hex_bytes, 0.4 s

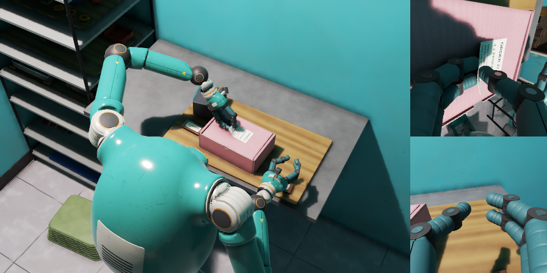R 301 1403 1113, 59 1 80, 80 4 -59, 18, tips 0 -18 146, 12 17 147, -12 17 147. L 98 1412 1299, 54 76 -36, 63 -65 -42, 0, tips 0 8 145, 12 -7 146, -12 -8 146. Base. Camera 2354, 0 75 66, 100 0 0

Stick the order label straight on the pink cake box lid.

800800800800800800DBC80080080080080080080080080080284B81B9AF8017FFEAD80085680280079D7FF8007AF801800800800
